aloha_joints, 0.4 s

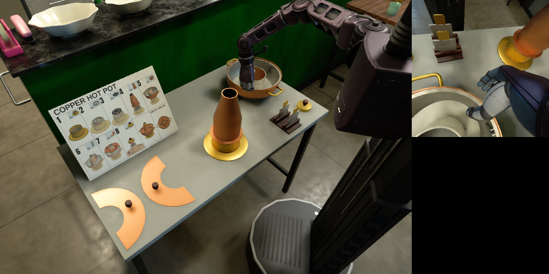R joints 85 61 -126 75 114 -62 -85, 391 -401 884, -20 -45 -87, -10 89 -44, 45, tips 13 11 104, 18 69 105, 3 68 105, -10 69 103, -23 71 91. Torso joints 761. Base. Camera 328 667 1694, 17 -64 -75, -97 -26 0
[1.490, 1.058, -2.198, 1.305, 1.987, -1.086, -1.487, 0.56, 0.013, 0.011, 0.104, 0.018, 0.069, 0.105, 0.003, 0.068, 0.105, -0.010, 0.069, 0.103, -0.023, 0.071, 0.091, 0.761, 0.000, 0.000, 0.000]

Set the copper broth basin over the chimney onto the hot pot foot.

[1.367, 1.032, -2.101, 1.220, 1.972, -1.080, -1.527, 0.57, 0.013, 0.010, 0.104, 0.018, 0.069, 0.106, 0.003, 0.068, 0.105, -0.010, 0.069, 0.102, -0.023, 0.071, 0.091, 0.761, 0.000, 0.000, 0.000]
